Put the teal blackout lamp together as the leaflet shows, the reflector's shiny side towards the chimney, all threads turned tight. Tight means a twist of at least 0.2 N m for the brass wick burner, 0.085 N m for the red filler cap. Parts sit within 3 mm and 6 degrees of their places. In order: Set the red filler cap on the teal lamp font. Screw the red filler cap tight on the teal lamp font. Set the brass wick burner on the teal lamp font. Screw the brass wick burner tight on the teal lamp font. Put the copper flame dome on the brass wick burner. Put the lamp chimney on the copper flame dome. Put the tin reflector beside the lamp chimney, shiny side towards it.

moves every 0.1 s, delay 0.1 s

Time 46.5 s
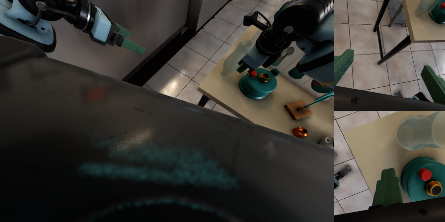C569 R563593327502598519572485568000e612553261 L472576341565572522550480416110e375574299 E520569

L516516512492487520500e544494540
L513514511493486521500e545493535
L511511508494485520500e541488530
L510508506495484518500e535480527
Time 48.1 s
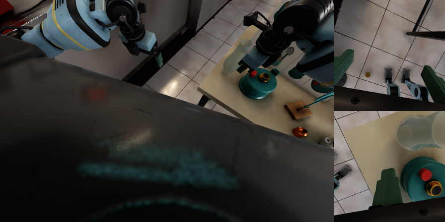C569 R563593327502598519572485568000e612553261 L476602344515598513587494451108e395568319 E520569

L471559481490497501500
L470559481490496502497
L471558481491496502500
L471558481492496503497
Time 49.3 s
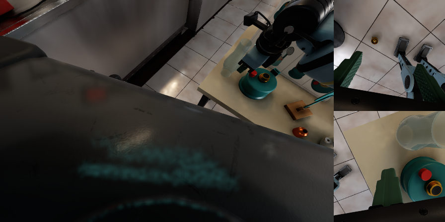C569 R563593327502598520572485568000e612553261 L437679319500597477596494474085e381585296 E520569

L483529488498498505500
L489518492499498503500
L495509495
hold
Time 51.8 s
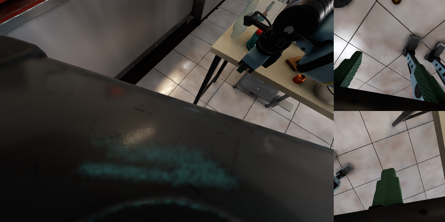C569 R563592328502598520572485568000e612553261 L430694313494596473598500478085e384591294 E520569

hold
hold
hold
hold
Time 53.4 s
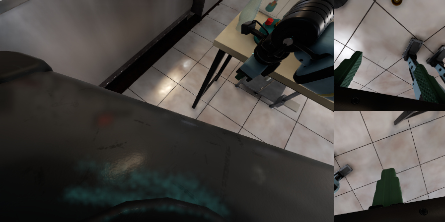C569 R560593320502598519572486568000e611555255 L426694304494596472598499479085e380590285 E520569

R500519500e501523502 L500519500e499521500
R500520500e501524502 L500520499e500521500
R500518500e501522502 L500519500e500520501
R500518501e501521502 L500519501e500520501
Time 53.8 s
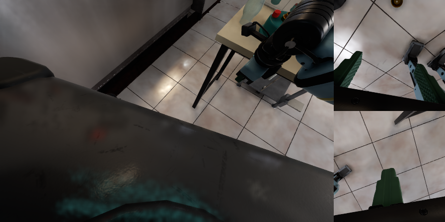C569 R559592317502598519572486568000e610556254 L425693301494596472598499479085e379590283 E520569

R500521500e501522502 L500520501e501521500
R500520500e501521501 L501519500e501520500
R500518500e501520501 L500519500e501519500
R500518500e501520501 L500519501e501519501
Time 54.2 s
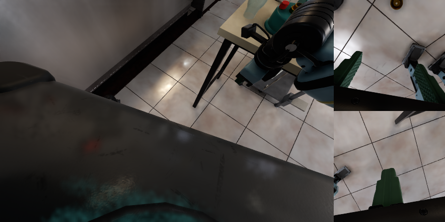C569 R558592315502598519572486568000e610556252 L425693299494596472598499479085e378590280 E520569

R500519500e502520501 L500518501e500519501
R500519500e502521502 L500519500e500519500
R500519501e501521502 L500519499e500519500
R500519501e501521502 L500519500e500519501
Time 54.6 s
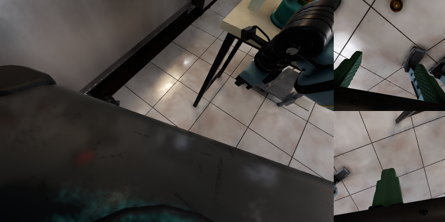C569 R557592313502598519572486568000e610557251 L424693297494596472598499479085e378589278 E520569

R500520500e502522502 L500520500e500520501
R500520500e502522502 L500520500e500520501
R500520500e502522502 L500519500e500520501
R500519500e502522502 L500519501e500520501
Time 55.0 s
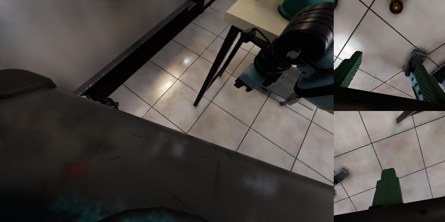C569 R556592311502598519572486568000e609557250 L423692295494596472598499479085e377589276 E520569

R500519500e502523503 L500520500e500520501
R500521501500500501500e502523503 L500521500e500521501
R500521501e502524503 L500521500e499521501
R500520500e502524504 L500521500e499521501
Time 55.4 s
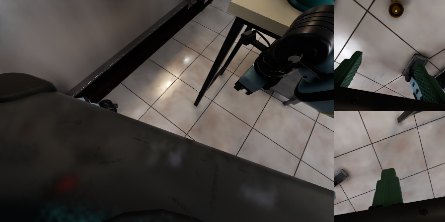C569 R555591308501598518572486568000e609558248 L422692292494596472598499479085e376588274 E520569

R500522500e502525504 L500521500e499522502
R500523500e502525505 L500522500e499522502
R500521500e502525505 L500521500e499522502
R500520500e502525505 L500520500e499522502
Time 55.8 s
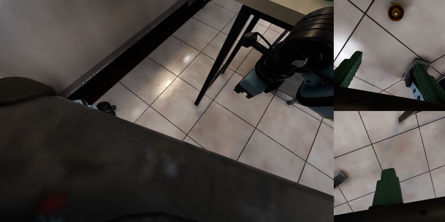C569 R554590305501598519572486568000e609559247 L421691289494596472598499479085e374588272 E520569

R500521500e502525505 L500521500e499522502
R500519500e502524506 L500520501e499521502
R500519500e502524506 L500520500e499521502
R500519500e502524506 L500519500e498520502
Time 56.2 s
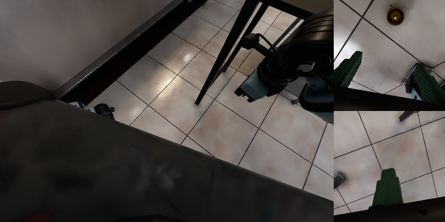C569 R553588301501598519572486568000e609560245 L420689286495596472598499479085e372587269 E520569

R500520500e502525506 L501519500e498521502
R500520500e502526506 L500521501e499522502
R500520500e502525506 L500521501e499522502
R499518500e502523507 L501518501e498520502
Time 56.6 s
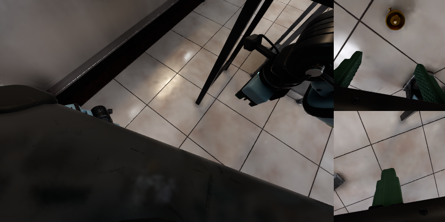C569 R552586297501598519572486568000e608558244 L418686282494596472598499479085e369584265 E520569

R500515500e501522507 L501515501e497518502
R500511500501500500500e501518506 L500512501e497514501
R500508500e501512504 L500509500e498510500
R500505500e500507502 L500506500501500500500e500506499
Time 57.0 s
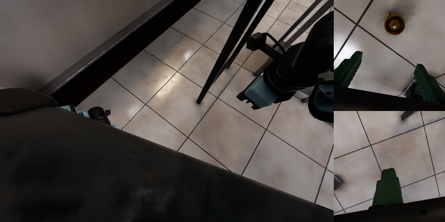C569 R550583294501598519572486568000e608559244 L417683279495596472598499479085e367583263 E520569

Le501503498
hold
hold
hold
hold
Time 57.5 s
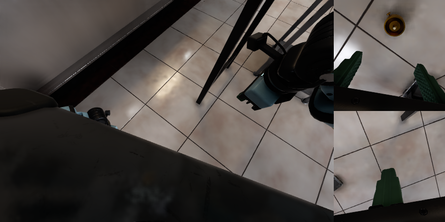C569 R550582294501598520572485568000e608559243 L417683279495596473598500479085e367583263 E520569

L501510500503501499500
L501520499506501499500
L501531498509500498500
L502537498512500498500
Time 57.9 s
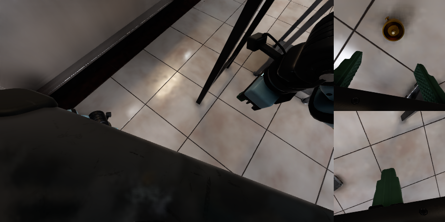C569 R550582294501598520572486568000e608559243 L417689279496598479598500478085e368585261 E520569

L502538498513500498500
L502535498512500497500
L501526500509500498500
L501517500506501499500
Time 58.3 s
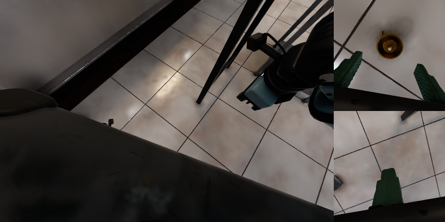C569 R550582294501598520572486568000e608559243 L418703278499600494598500479085e373592254 E520569

L500508500
hold
hold
L500500501
L500502501
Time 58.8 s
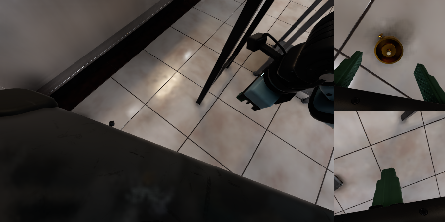C569 R550582294501598520572486568000e608559243 L419708278500600499598500478085e375594252 E520569

L500510500
L499518499
L499522500
L499523500
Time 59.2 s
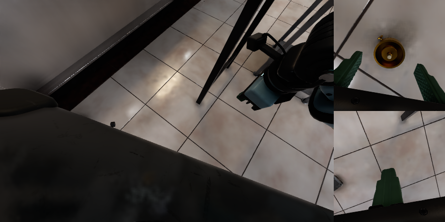C569 R550582294501598520572486568000e608559243 L418712278500600499598500478085e378597252 E520569

L500521499
L500516500
L500511500
L500507500501499500460
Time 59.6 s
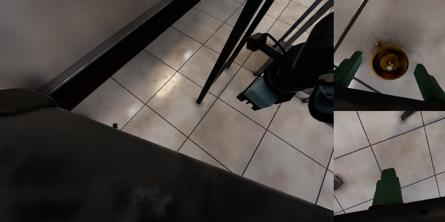C569 R550582294501598520572486568000e608559243 L418721278500600499597500478085e385601252 E520569

L500504500501500500460
L500502500500500500460
L500500501500500500460
L500500500500500500490
